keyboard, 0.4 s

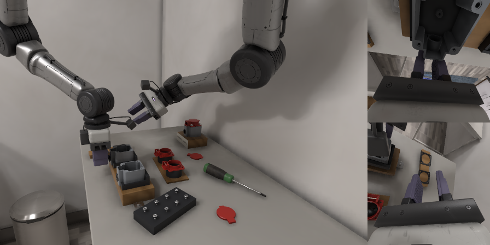R -158 222 764, -80 58 -15, -55 -62 55, 30. L -234 317 614, 0 100 0, 43 0 -90, 18. Base. Camera 372, 1 30 95, 100 -4 0

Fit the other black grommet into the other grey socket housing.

L> d3 w1 x4
